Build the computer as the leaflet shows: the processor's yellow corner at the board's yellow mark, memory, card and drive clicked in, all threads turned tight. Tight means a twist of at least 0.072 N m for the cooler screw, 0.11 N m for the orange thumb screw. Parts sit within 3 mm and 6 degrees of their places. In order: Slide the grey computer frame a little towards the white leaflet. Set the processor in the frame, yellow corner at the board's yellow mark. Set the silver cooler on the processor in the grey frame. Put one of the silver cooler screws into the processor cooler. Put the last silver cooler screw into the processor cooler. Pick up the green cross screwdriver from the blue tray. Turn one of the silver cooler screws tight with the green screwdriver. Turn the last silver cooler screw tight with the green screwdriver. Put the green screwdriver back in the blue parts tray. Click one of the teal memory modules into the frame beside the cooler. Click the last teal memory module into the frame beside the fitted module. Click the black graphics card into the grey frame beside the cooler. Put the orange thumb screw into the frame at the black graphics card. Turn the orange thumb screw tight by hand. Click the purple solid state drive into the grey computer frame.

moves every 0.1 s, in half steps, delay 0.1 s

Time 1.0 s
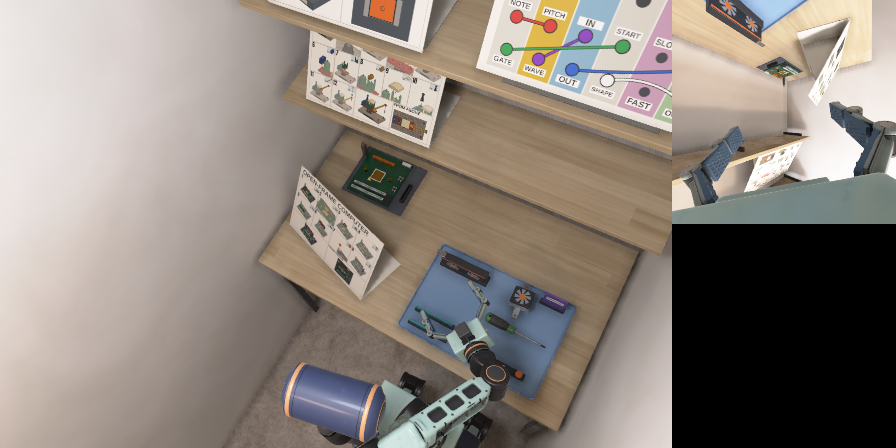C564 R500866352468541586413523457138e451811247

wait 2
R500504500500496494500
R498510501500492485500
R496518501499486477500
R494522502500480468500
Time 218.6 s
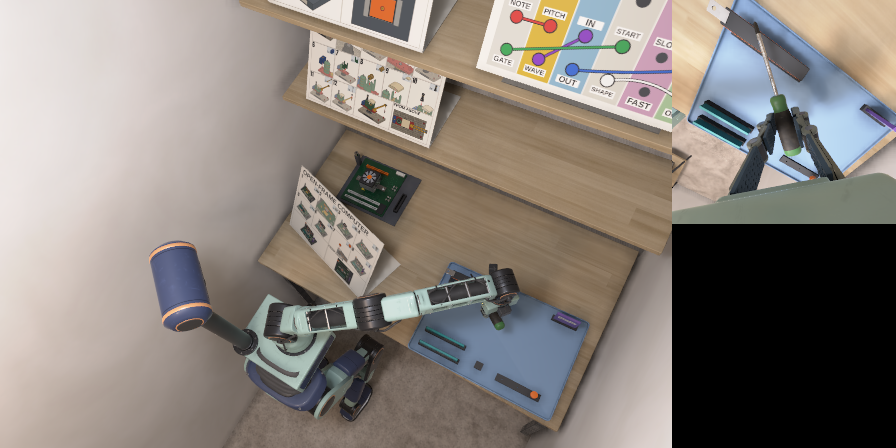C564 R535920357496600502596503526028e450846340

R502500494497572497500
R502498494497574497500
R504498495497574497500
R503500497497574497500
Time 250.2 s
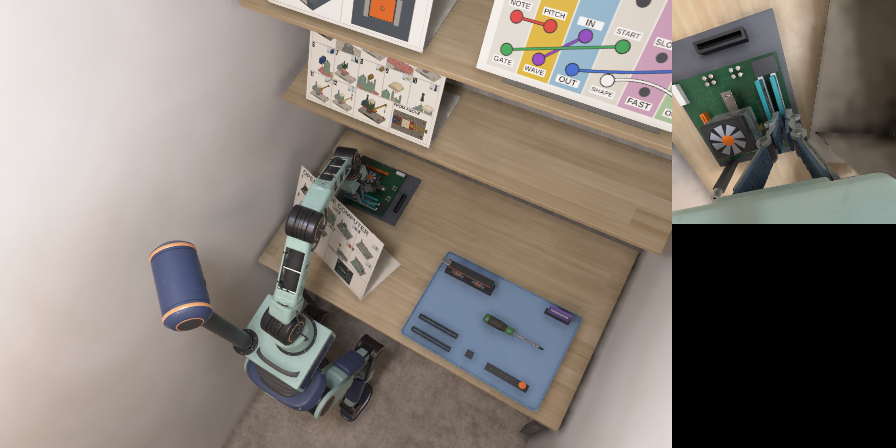C564 R429938475499600500449499414006e407828399

R500496500500500500510
R500498500500500500505
hold
hold
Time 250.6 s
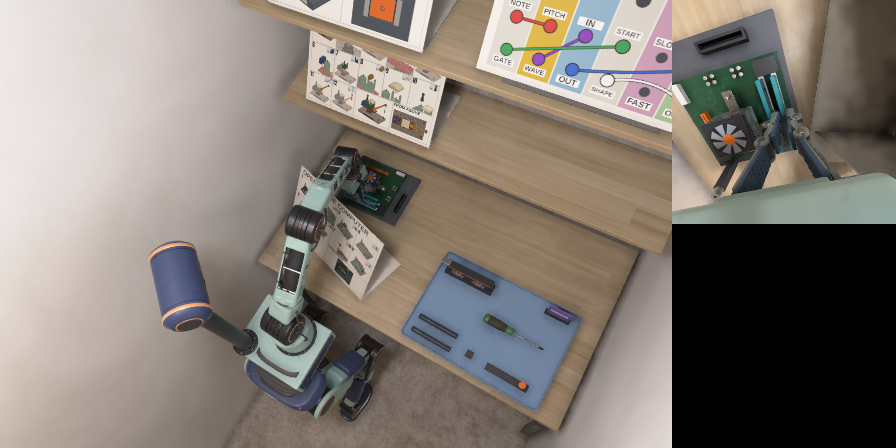C564 R429938475499600500449499414011e407828399

hold
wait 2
R500486500
R503468497
R522458482506504496500
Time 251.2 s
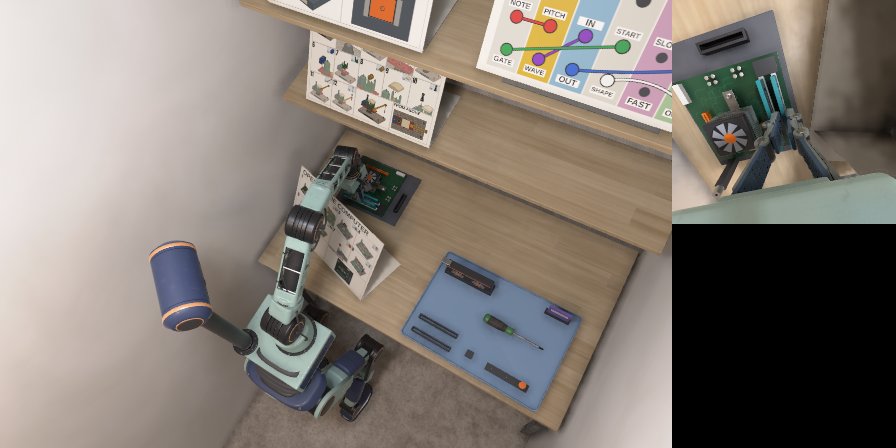C564 R429936475499600500449499414011e407827399

R544458469512508492500
R569460453519514488500
R587468445525520484500
R596474438523526485500e491464428
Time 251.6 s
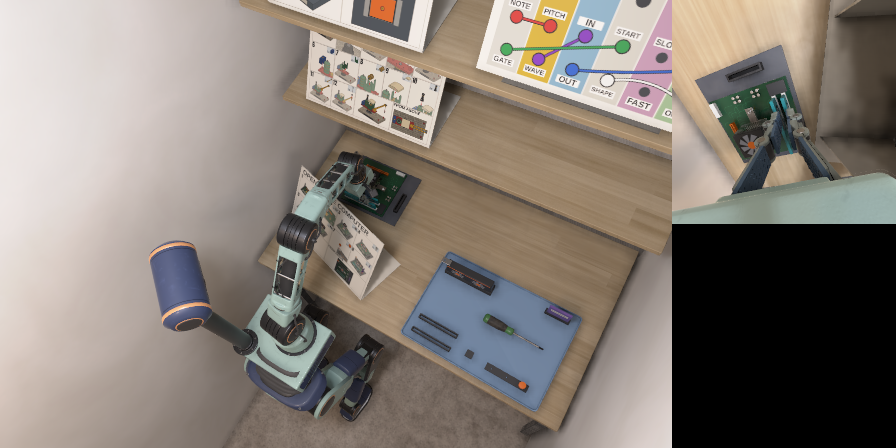C564 R441927467507599511442513420011e405820389

R591480434515528489500e498476444
R589484423509528493500
R579486415506528496500
R575488409503528499500
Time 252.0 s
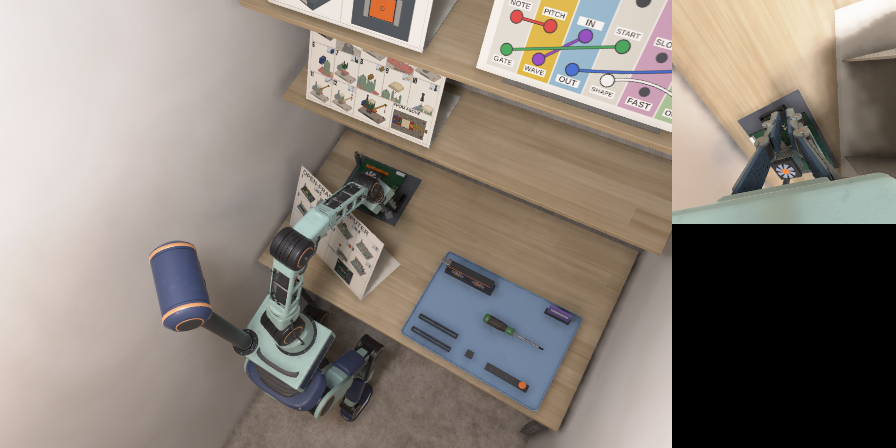C564 R460922452517596520428526435011e403813375

R573492410500526500500
R566496422500520500500
R559496435501514498500
R546496453501508498500
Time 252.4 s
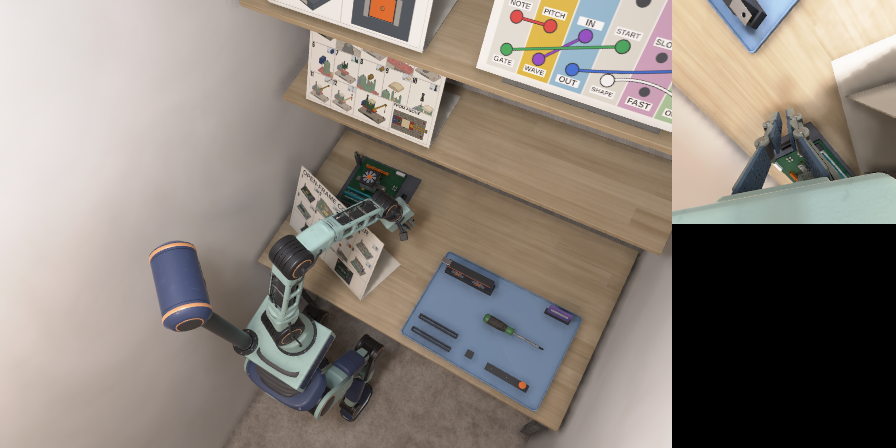C564 R476921433521596518418527449011e404811369

R531498469
R516500485498502499500
hold
hold
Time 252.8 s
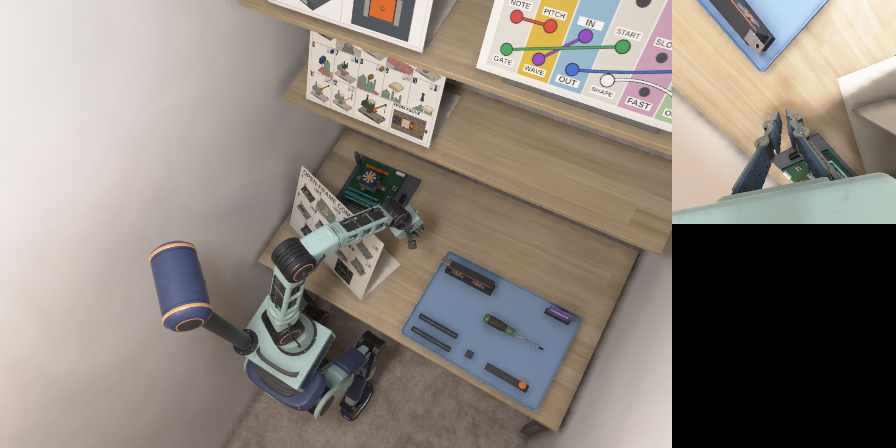C564 R482920427522596517417527452011e405811367

hold
hold
B503496500
B507489500
B511482500
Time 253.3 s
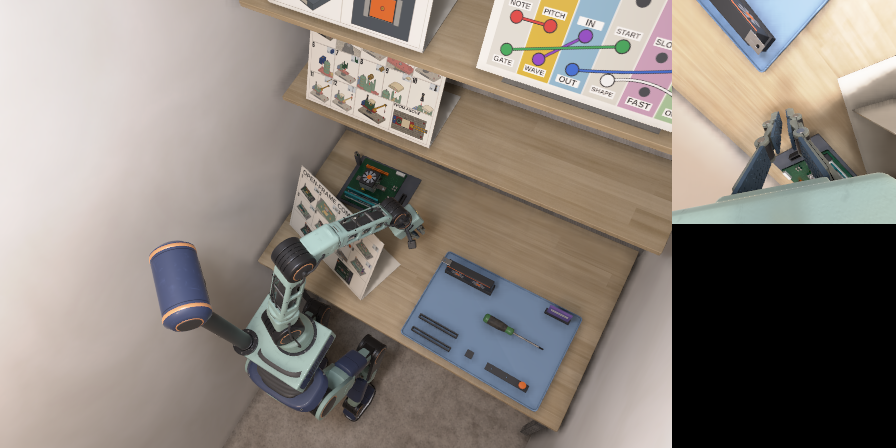C564 R482920427522596517417528452011e406811367

B514476500
B517471500
B519468500
B520468500
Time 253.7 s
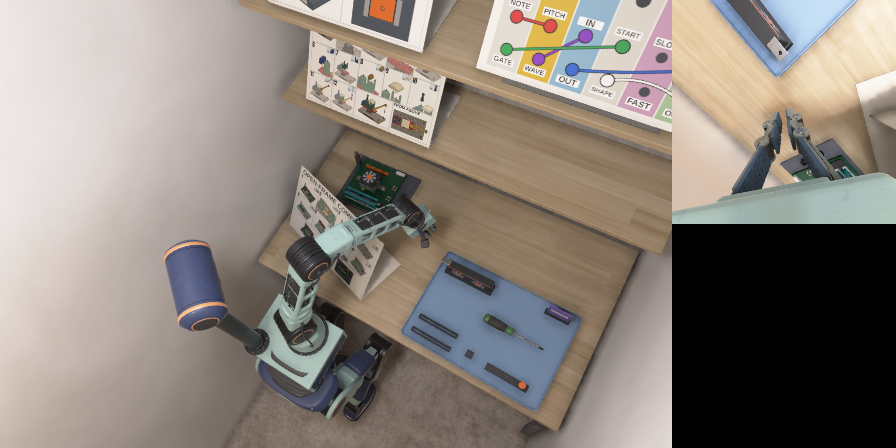C564 R494920427522596517417528452011e417811367

B519469500
R500500500 B518471500
B515475500
B512481500
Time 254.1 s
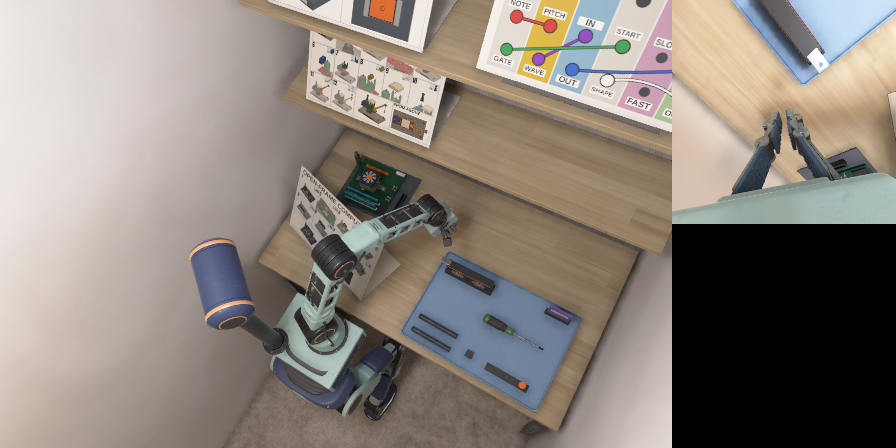C564 R510921427522596517417527452011e433811367

B508487500
hold
hold
hold
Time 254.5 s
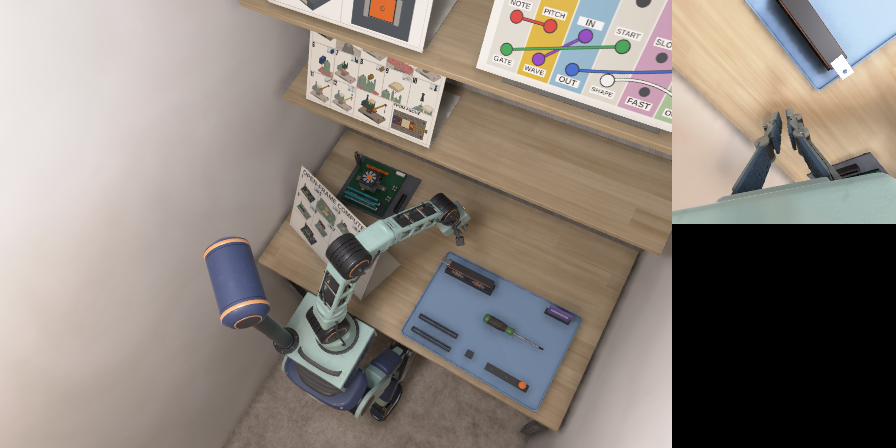C564 R517921427522596517417527452011e441811367

hold
hold
hold
R500490494496488499500
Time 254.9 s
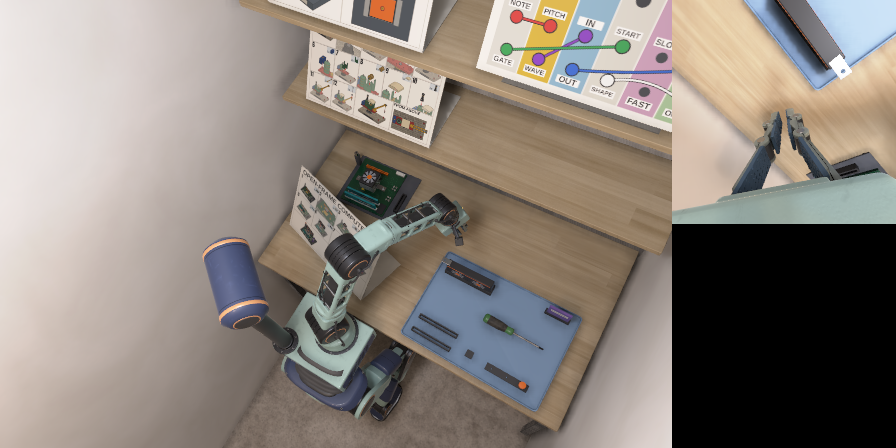C564 R517920427522596517417527452011e440811367

R501482485493474497500
R503482475487452495500
R502488471483432494503
R501494468479420492500
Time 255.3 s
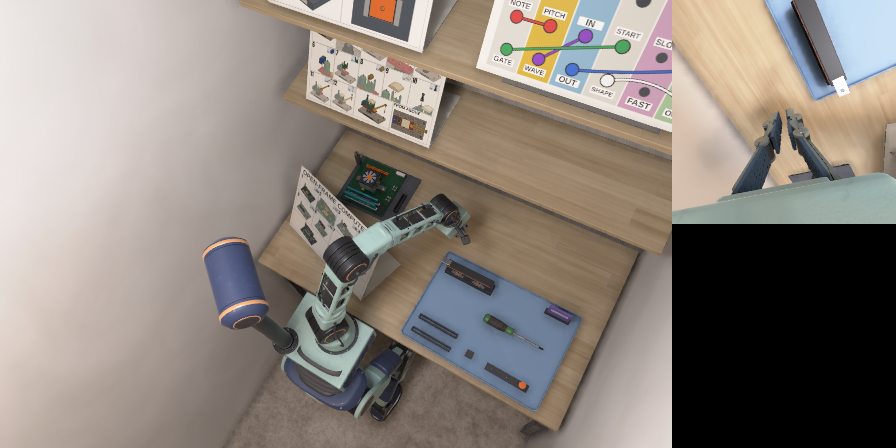C564 R517917423521597515434525429011e439811365

R501496470479412494508
R502498473479408494500
R504500474479408494509
R503500475481408495500
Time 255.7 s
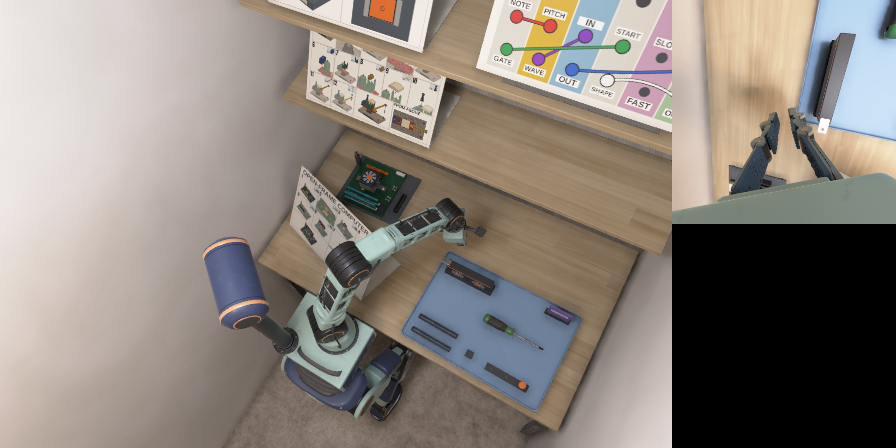C564 R518916417516598513495514401021e441811361

R501502475482410496512
R501502475482408496500e516504480
R500502477484410496511
R503504475484408496500
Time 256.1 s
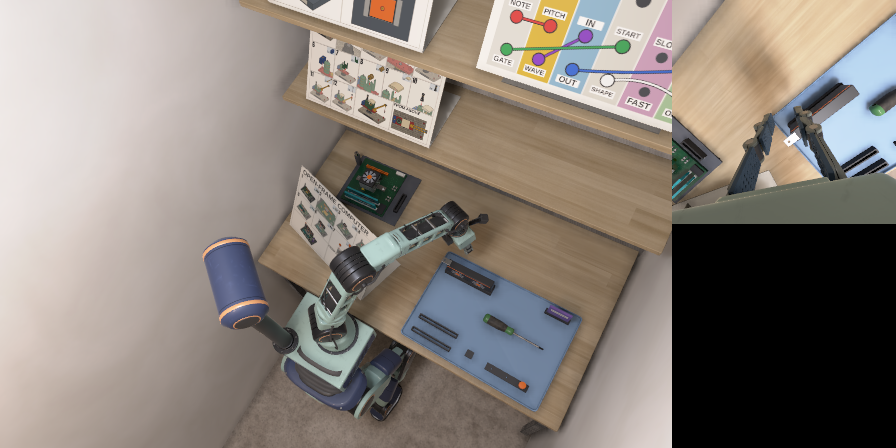C564 R518917412512599510560500420039e444811358

R502504477485408499507
R502504477487406499500
R503504475487408499500
R501504475487406499500
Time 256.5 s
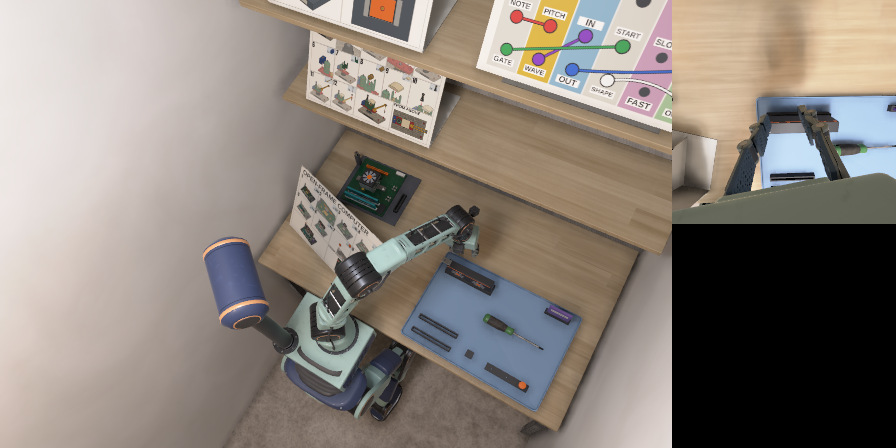C564 R518918406508599507597494478049e447812354

R501506475489406502500e523510479
R502510473490408505500e524512475
R503510469492408503500e524510477
R502512471494414504500e521510478
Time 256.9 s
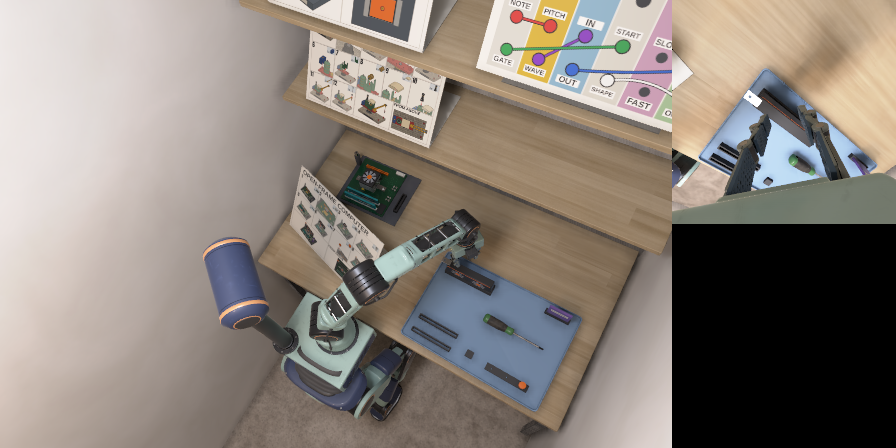C564 R519919400503600503588496548049e451814350

R502516473494426504500e520512480
R501524479497448503500
R501526487497472501500
R500518494499490502500
